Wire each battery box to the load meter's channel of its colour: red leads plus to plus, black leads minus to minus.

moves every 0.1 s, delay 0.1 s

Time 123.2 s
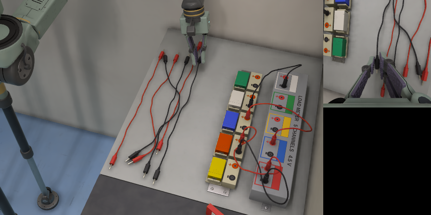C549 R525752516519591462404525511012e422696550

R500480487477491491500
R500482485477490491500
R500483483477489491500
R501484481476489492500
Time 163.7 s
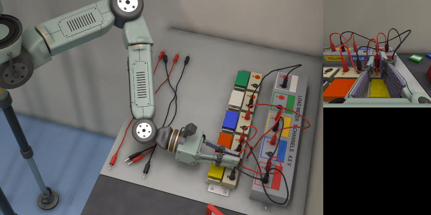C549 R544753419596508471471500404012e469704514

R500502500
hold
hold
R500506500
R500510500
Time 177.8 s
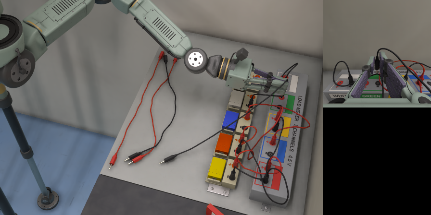C549 R579731468596508472471500404012e451695534

R500500500500500499500
R500500500
hold
hold
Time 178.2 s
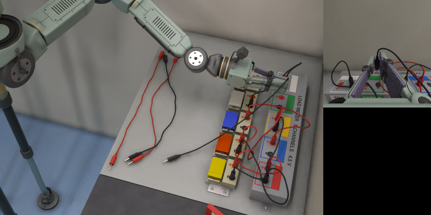C549 R579731468596507472471500404012e451695534

hold
hold
hold
R502512499
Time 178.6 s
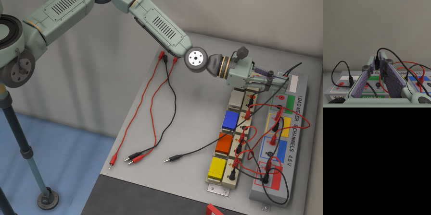C549 R579731468596507472471500404012e451695534

R503523498
R502526497
R500522498
R498516497
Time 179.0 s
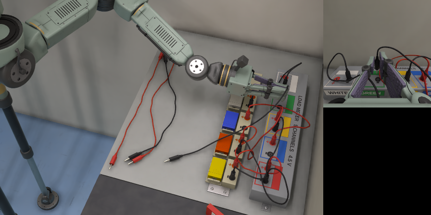C549 R580740467596507472471500404012e452704534

R497510495
R496505491
R495502490
R495501491e505492495
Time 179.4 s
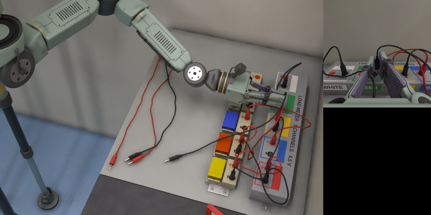C549 R578743464596507471471500404012e453706533

R497500494e503492497
Re502497498
R500500500
R502499505
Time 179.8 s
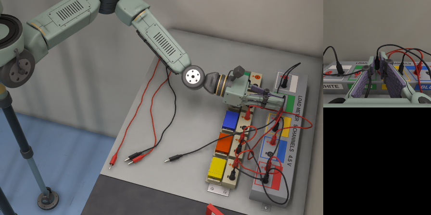C549 R578743462596507472471500404012e454704532

R504497510
R504498511
R503499509
R502500506
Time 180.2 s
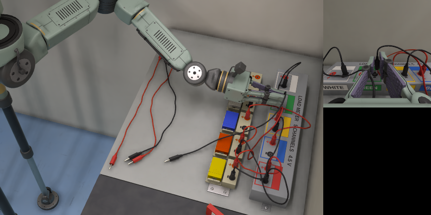C549 R579743466596507471471500404012e453704533

hold
hold
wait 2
R500502499
R500504500
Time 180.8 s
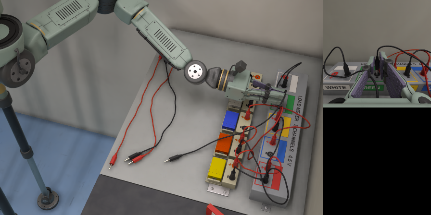C549 R579743467596507472471500404012e453705533

R500505500
R500505500
R499505500
hold
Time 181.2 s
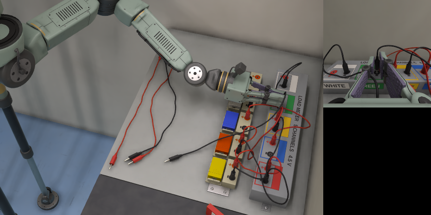C549 R579745467596507472471500404012e453707533

R500502500
hold
hold
R500507500500500501490
R500513500
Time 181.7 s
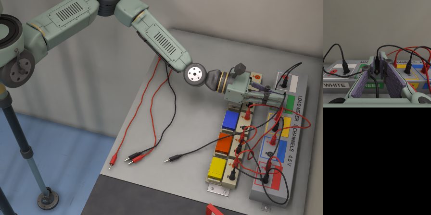C549 R579745467596507472472500404012e453707533

R500515500
R500514500
R500519500
R500521500
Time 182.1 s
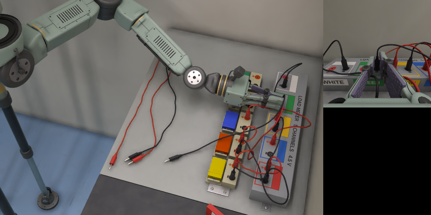C549 R579748467596505472472500404012e453712533

R500521500
hold
hold
R500513500
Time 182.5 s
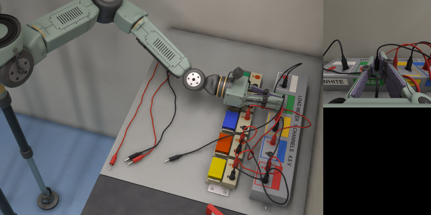C549 R579748467596503472472500404012e452714533

R500505500
R500501500
R500498500
R500497500
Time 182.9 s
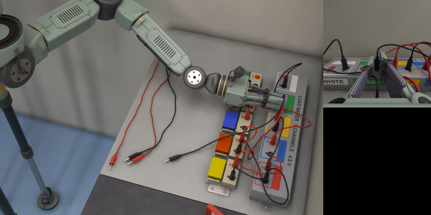C549 R579748467596507472471499404012e453710533

hold
hold
R499498500501500500510
hold
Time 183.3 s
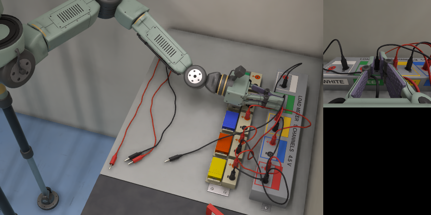C549 R579748467596508472471500404013e453709533

R499498500
R500501500500500500500
R497501501
R489499504
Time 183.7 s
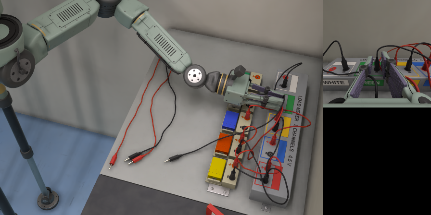C549 R579747467596508472471500404022e452708534

R482493506499499500500
R478486506497497501500
R480477505492492503500
R482467504486486505500
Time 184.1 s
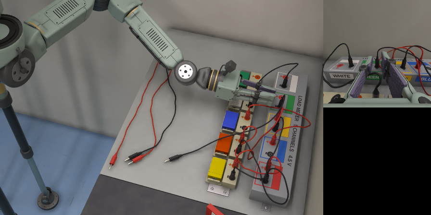C549 R570741469597508477477494403022e447701537

R480467498484482506500
R473475490485480507500
R465488481486479509500
R460501474489480512500e521485477
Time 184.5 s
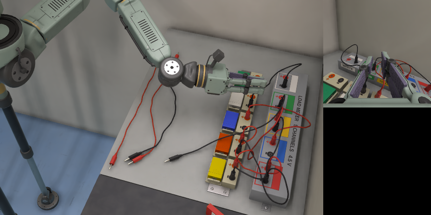C549 R559731465599515502506471404022e449690534

R457509470492483515500e523488475
R454511468495488519500e519486477
R454510470497494523500
R458509472498498526500
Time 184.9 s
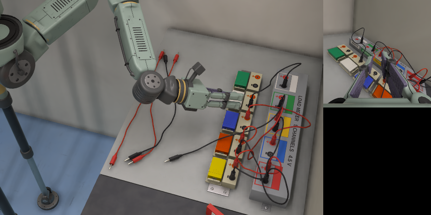C549 R540735453590541516531469410022e456684525

R462510473497501527500
R466510475497503528500
R471511478497503528500
R474512480497503528500
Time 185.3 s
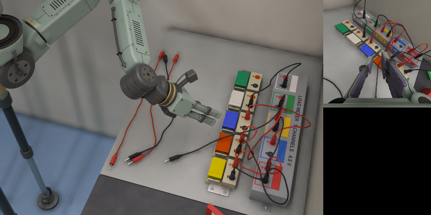C549 R525739443568573512539479410022e458680521

R477514482496503528500
R480515484496503528500e511510491
R481516485496503528500e513513489
R483516486496502527500e514517489
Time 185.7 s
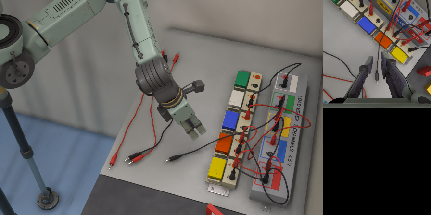C549 R516745436533594505541490409022e463684517

R485517488496501526500e515520488
R486518489496501526500e515522487
R487516490496501520500e511519490
R490512493498501510500
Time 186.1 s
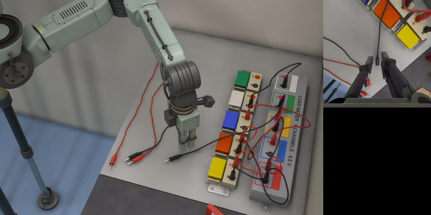C549 R510752431498600498541499409022e469693512

R493507496
hold
hold
hold
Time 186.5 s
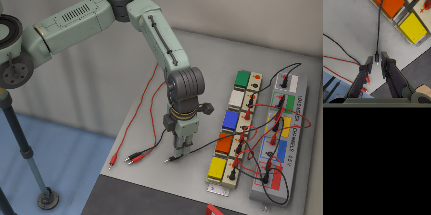C549 R508754430496600498541500409022e470694512

R500510500500499500500
R500520499500499501500
R499522499
R500517500
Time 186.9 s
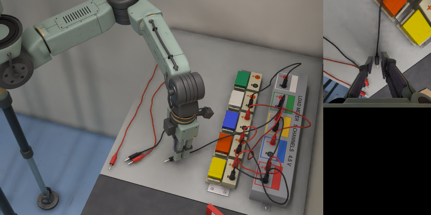C549 R508760430495600498541500409022e470698511

R500512500
R500509500e500500500
Re500499500
hold
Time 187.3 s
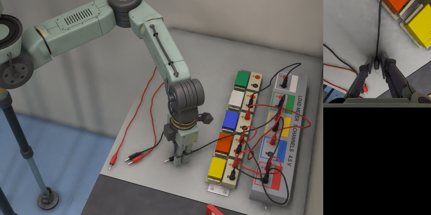C549 R508764430495600498541500409022e470699512

hold
hold
R500502500500500500488
hold
hold
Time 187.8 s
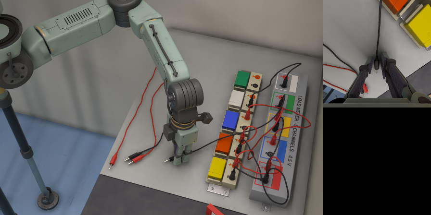C549 R508764429496600497541499409019e470699512

hold
hold
hold
R500502501500499501497
hold
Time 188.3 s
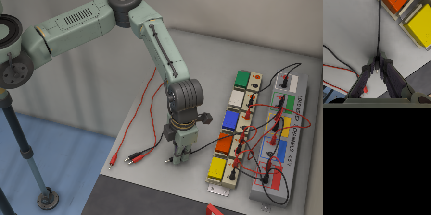C549 R508764429496600497541499409012e470699512

hold
hold
hold
R501495505502500498500
R504487509503499495500
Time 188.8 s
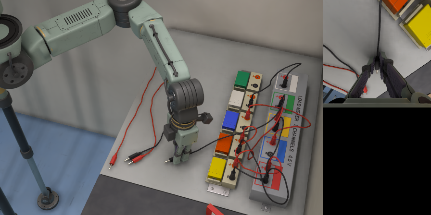C549 R508763430497600498542500409012e470699512

R506477511505498488500
R507472512507498480500e488467508
R510469514508497476500e486463507
R513470517508496475500e485466507
